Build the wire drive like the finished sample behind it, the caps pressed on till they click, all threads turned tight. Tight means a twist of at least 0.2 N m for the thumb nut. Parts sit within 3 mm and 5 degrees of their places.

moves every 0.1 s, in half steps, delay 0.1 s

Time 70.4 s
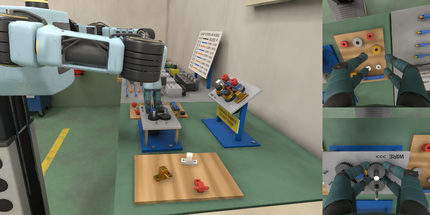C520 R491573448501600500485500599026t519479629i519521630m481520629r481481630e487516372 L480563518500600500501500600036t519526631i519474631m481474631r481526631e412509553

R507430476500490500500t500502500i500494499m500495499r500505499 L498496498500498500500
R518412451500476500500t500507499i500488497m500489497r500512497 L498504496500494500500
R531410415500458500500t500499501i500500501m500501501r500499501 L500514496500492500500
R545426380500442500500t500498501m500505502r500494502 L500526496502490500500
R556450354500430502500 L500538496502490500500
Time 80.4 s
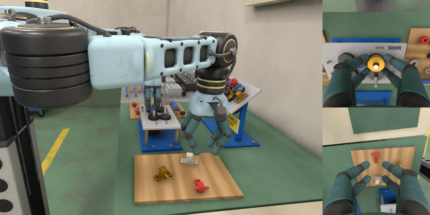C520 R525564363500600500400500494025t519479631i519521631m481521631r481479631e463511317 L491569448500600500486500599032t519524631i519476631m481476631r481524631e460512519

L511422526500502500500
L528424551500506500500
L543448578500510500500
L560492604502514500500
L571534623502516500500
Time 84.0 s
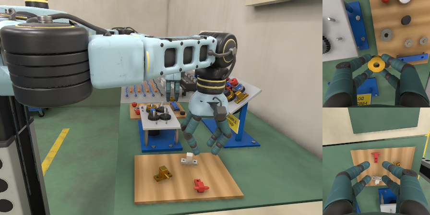C520 R525564363500600500400500494025t519479631i519521631m481521631r481479631e463511317 L510567475501600500500500600019t519518630i519482630m481485629r481515629e455511527

L446440360500486502500e545474432
L442460354498486500500e545480422
L442478352498486500500e546488408
L445502364498488502500
L453522384498490502500
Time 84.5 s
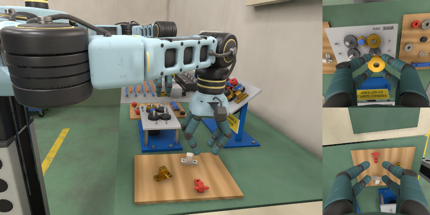C520 R525564363500600500400500494025t519479631i519521631m481521631r481479631e463511317 L499557444501600500489500599019t519518630i519482630m481485629r481515629e464507510

L465534421
L480536455498496500500
L489526482
hold
L496504500
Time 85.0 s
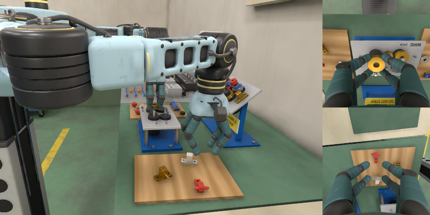C520 R525564363500600500400500494025t519479631i519521631m481521631r481479631e463511317 L494563430500600500485500599019t519518630i519482630m481485629r481515629e467510502

hold
hold
hold
L498500502
L498504502
L498508502
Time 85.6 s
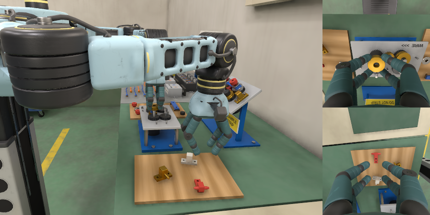C520 R525564363500600500400500494025t519479631i519521631m481521631r481479631e463511317 L494564430500600500485500599019t519518630i519482630m481485629r481515629e467510502

L498510502
L498510502
L498510502
L498510502
L496512502
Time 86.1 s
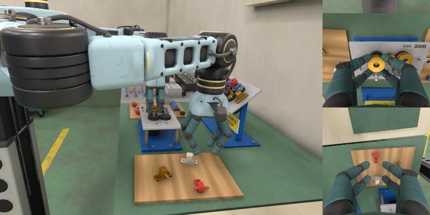C520 R525564363500600500400500494025t519479631i519521631m481521631r481479631e463511317 L494566430500600500485500599019t519518630i519482630m481485629r481515629e467511502

L496512502
L496512502
L498510500
L498510502
L498512502
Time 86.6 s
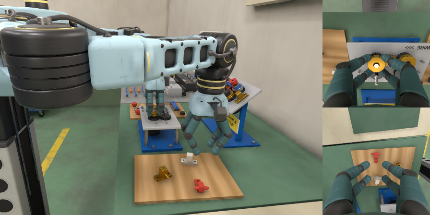C520 R525564363500600500400500494025t519479631i519521631m481521631r481479631e463511317 L494569430500600500485500599019t519518630i519482629m481485629r481515629e467513502

L498512502
L498508502
hold
hold
L498498502
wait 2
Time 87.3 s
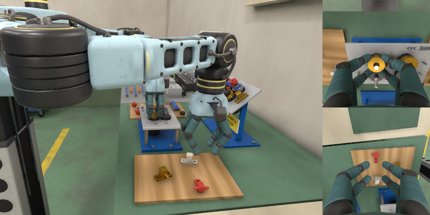C520 R525564363500600500400500494025t519479631i519521631m481521631r481479631e463511317 L494571430500600500485500599019t519518630i519482630m481485629r481515629e467514502

Lt499489496m500512496
Lt499490496i500516494m500511496r500488495
L498500502t500495498i500508497m500505498r500494498
Lt500501500i500499500m500500499r500501500
Lt500502500i500498500m500498500r500502500
Lt500503500i500497500m500497500r500503500
Lm500498500
hold
R498496502 L496492502r500501500
R498492502 L496478504
R498494504 L491456522500510500500t500501500i500499500m500499500r500502500
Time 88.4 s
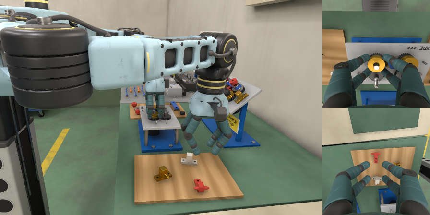C520 R525564363500600500400500494025t519479631i519521631m481521631r481479631e463511317 L494571430500600500485500599027t519521630i519478630m481481629r481519630e467514502

R496500504502500500500 L486436549500524500500m500499500
R496510504506500500500 L477432587500542500500t500502501i500498501m500496501r500504501
R498520506512500500500 L469442625500558500500t499503501i500497501m500495501r500504501
R498534508518498501500 L460460651500570500500m500495501r500504501
R498546510522498501500 L457478662502578502500t499502501m500496501r500503501e415494631
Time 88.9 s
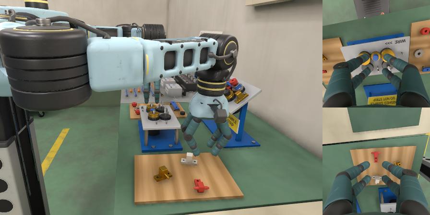C520 R525566363499600505400499494025t519479631i519521631m481521631r481479631e462512316 L490558446501600499512501599032t519524630i519476631m481478630r481523630e459509521

R498556510524500501500 L455494664502580502500e399496624
R500558508524500501500 L457502662504580502500i500499500r500502500
R500554506522500499500 L457512662504580502500t500501500r500501500
R498546504518500499500 L455518664504580502500
R498534504512500498500 L458524656502576502500
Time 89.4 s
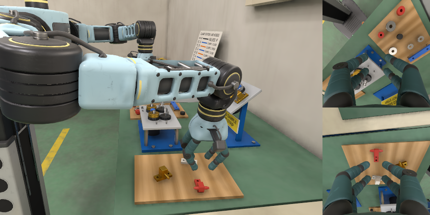C520 R525577365498598520400499493025t519479631i519521631m481521631r481479631e461516315 L482557478501600499561500579035t518526631i519475631m481475631r481526631e439509542

R498522504 L460526643502568502500
R498512502 L470528611502554500500
R498506500 L479524577504536500500
L488518544504520500500
L493508520502510500500
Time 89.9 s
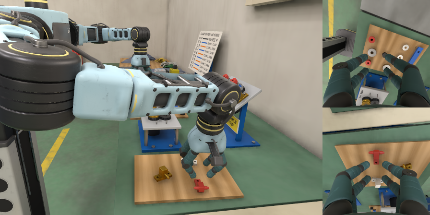C520 R525582366498597526400500493025t519479631i519521631m481521631r481479631e460517315 L475563506500600499591500542036t518526631i519475631m481475631r481526631e414510553

hold
hold
hold
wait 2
R498498502 L498500498
L498500496
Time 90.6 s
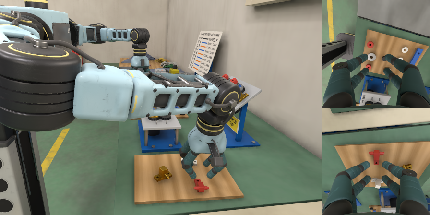C520 R525582366498597525400500493025t519479631i519521631m481521631r481479631e460517315 L474564509500600500592500538036t518526631i519475631m481475631r481526631e412510554

hold
hold
hold
R498510500502502500500
R498522498502504500500
R498532498
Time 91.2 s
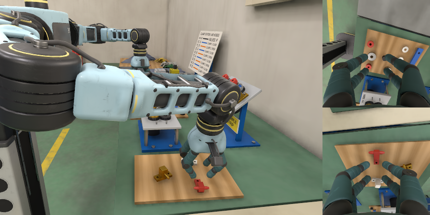C520 R525583366498597526400500493025t519479631i519521631m481521631r481479631e460518315 L474564508500600500592500538036t518526631i519475631m481475631r481526631e412510554

R496532498500504500500t500504500i500495500m500496500r500505500
R496522500500502500500
Ri500495500m500496500r500505500
Rt500504500i500495500m500496500r500505500
Ri500495500m500496500r500505500
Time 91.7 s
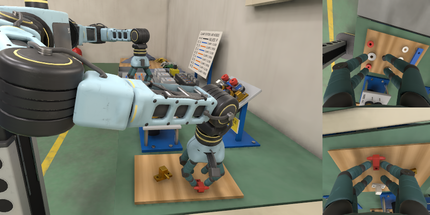C520 R525588366499596526400500495017t519483631i519516631m481517631r481484631e460519315 L474564508500600500592500538036t518526631i519475631m481475631r481526631e412510554

Rt500504500i500495500m500496500r500505500
Rt500504500i500495500m500496500r500505500
Rt500499500i500500499m500496500r500505500
Ri500500499m500496500r500505500
Rm500496500r500505500
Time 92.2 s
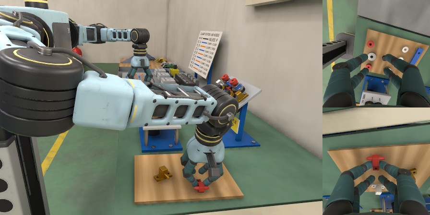C520 R525588366499596526400500495012t519485631i519513632m481511631r481491631e460519315 L474564508500600500592500538036t518526631i519475631m481475631r481526631e412510554

Rm500496500r500504500
Rm500496500
Rm500495500
Rt500507498i500490496m500490495r500511495
Rt500514495i500479491m500480489r500521488
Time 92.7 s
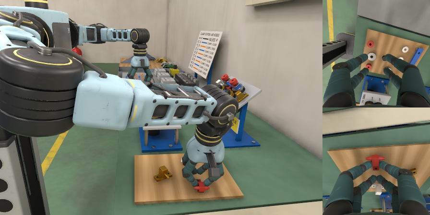C520 R525588366499596526400500495011t519485631i519512631m481507631r481494632e460519315 L474564508500600500592500538036t518526631i519475631m481475631r481526631e412510554

Rt500519491i500472484m500474482r500529481
R498498500i500474485m500475483
R498486500i500474485m500474484
R498468504500504500500t500517492m500475484
R493436522500512500500
